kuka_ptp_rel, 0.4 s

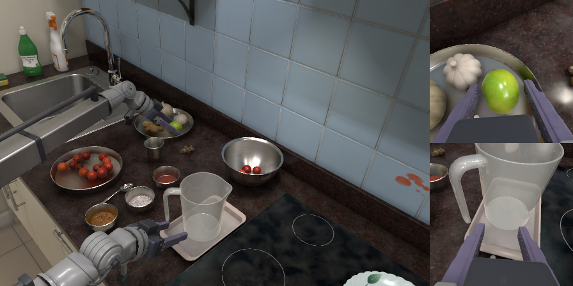R joints -10 2 16 2 -32 -2, 662 -63 64, 83 16 -53, 18 -98 0, 46. L joints 17 203 233 33 -59 -51, 1000 350 19, 63 -28 -72, -41 -91 0, 61. Torso joints 570. Camera 297 -534 749, 59 56 -58, 71 -70 4

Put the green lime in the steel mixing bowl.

R: PTP_REL {A1 -0.01, A2 -0.1, A3 -0.1, A4 -0.02, A5 -0.12, A6 0.02}
L: PTP_REL {A1 0.04, A2 0.5, A3 0.5, A4 0.01, A5 -0.10, A6 -0.01}
L: GRIP(44.0)
SET_torso({t1 1.0})
